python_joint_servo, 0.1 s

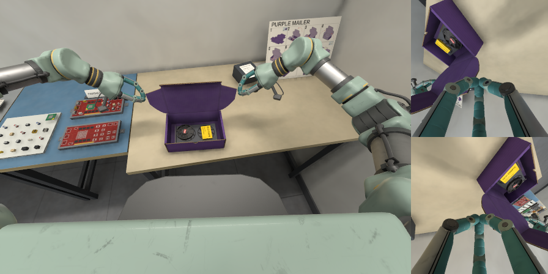R joints 66 42 -61 82 -106 83 88, 599 -167 185, 16 63 -76, -21 78 59, 0, tips 0 -8 147, 6 3 147, -7 3 146. L joints 93 57 -107 89 -70 54 89, 571 246 186, 24 -61 -76, 11 79 -60, 0, tips 0 7 147, 7 -5 147, -6 -5 147. Torso joints 446. Base. Head -2 57. Camera 96 -1 628, 53 -2 -85, -3 -100 0
right.servo_j([1.160, 0.739, -1.057, 1.429, -1.843, 1.445, 1.534])
right.gripper.move(0.000)
right.move_thumb(0.000, -0.008, 0.147)
right.move_index(0.006, 0.003, 0.147)
right.move_middle(-0.007, 0.003, 0.146)
left.servo_j([1.627, 0.988, -1.865, 1.556, -1.219, 0.937, 1.557])
left.gripper.move(0.000)
left.move_thumb(0.000, 0.007, 0.147)
left.move_index(0.007, -0.005, 0.147)
left.move_middle(-0.006, -0.005, 0.147)
torso.move(0.446)
base.move(0.000, 0.000, 0.000)
head.move(-0.028, 1.002)

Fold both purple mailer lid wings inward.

right.servo_j([1.156, 0.737, -1.055, 1.435, -1.845, 1.439, 1.546])
right.move_thumb(0.000, -0.005, 0.145)
right.move_index(0.001, 0.001, 0.144)
right.move_middle(-0.002, 0.001, 0.144)
left.servo_j([1.627, 0.984, -1.865, 1.556, -1.219, 0.933, 1.562])
left.move_thumb(0.000, 0.002, 0.145)
left.move_index(0.002, -0.002, 0.144)
left.move_middle(-0.001, -0.002, 0.144)
